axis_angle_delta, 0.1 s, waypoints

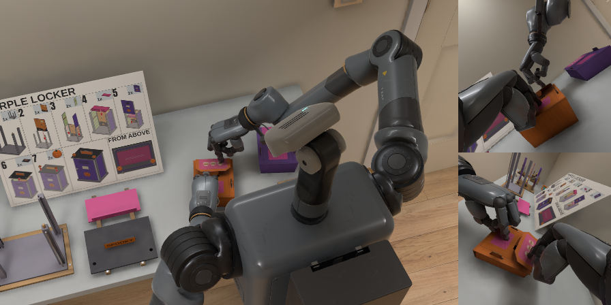R 485 16 69, -11 14 -98, 38 92 8, 0, tips 23 44 81, 23 47 124, 6 44 75, -13 40 67. L 418 71 56, 60 -23 -77, -72 27 -64, 0, tips 23 -44 81, 24 -47 124, 6 -44 75, -13 -41 67. Camera -444 333 1526, 53 -19 -83, -35 -94 0

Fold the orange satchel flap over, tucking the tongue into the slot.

right position: 0.1 -0.1 -0.1; rotation: -0.60 0.18 -0.78 0.1; thumb: 0.0 0.1 0.0; index: 0.0 -0.2 0.0; middle: 0.0 0.0 0.0; ring: 0.0 0.0 0.0
left position: 0.0 0.0 -0.7; rotation: 0.62 0.77 -0.13 1.0; thumb: 0.0 0.0 0.0; index: -0.1 0.6 -0.3; middle: 0.0 0.0 0.0; ring: 0.0 0.0 0.0
